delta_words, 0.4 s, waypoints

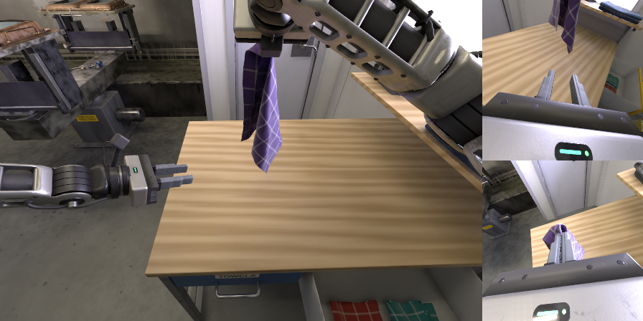R 54 103 439, 8 53 85, 100 0 -9, 2. L -135 355 333, 81 35 46, 49 0 -87, 31. Base. Head 0 43. Camera 1360, 0 68 73, 100 0 0

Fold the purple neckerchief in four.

R right 0 close 2 L right 0 B500500500
